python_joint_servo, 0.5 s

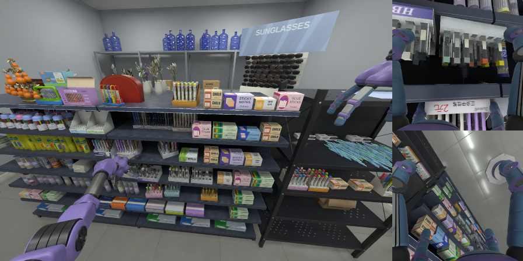R joints 1 131 71 -98 130 29, 432 -662 1404, 0 0 -100, 0 100 0, 195, tips 0 -110 179, 109 0 179, 0 109 179, -109 0 179. L joints 55 10 31 34 -41 -57, 959 368 905, 79 -6 -61, -37 74 -56, 195, tips 0 116 174, 111 0 176, 2 -117 174, -119 4 173. Camera 111 -15 1562, 89 -15 -43, -16 -99 0
right.servo_j([0.018, 2.280, 1.242, -1.708, 2.262, 0.501])
right.gripper.move(0.195)
right.move_thumb(0.000, -0.110, 0.179)
right.move_index(0.109, 0.000, 0.179)
right.move_middle(0.000, 0.109, 0.179)
right.move_ring(-0.109, 0.000, 0.179)
left.servo_j([0.953, 0.172, 0.533, 0.597, -0.713, -1.003])
left.gripper.move(0.195)
left.move_thumb(0.000, 0.116, 0.174)
left.move_index(0.111, 0.000, 0.176)
left.move_middle(0.002, -0.117, 0.174)
left.move_ring(-0.119, 0.004, 0.173)

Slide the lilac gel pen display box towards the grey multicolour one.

left.servo_j([0.922, 0.162, 0.595, 0.587, -0.756, -0.966])
left.move_middle(0.000, -0.111, 0.176)
left.move_ring(-0.111, 0.000, 0.176)
